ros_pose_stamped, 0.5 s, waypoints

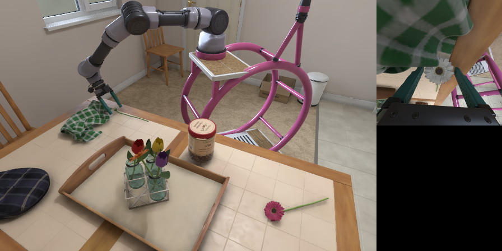R 824 -37 774, -37 35 -86, -68 -73 0, 73. Camera 747 1063 1435, -25 -75 -61, -95 31 1
pose: {position: {x: 0.8239, y: -0.0367, z: 0.7735}, orientation: {x: -0.898, y: 0.354, z: 0.243, w: 0.097}}
gripper: {position: 0.0728}

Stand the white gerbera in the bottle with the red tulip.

pose: {position: {x: 0.8246, y: -0.0364, z: 0.7729}, orientation: {x: -0.898, y: 0.354, z: 0.243, w: 0.097}}
gripper: {position: 0.0675}
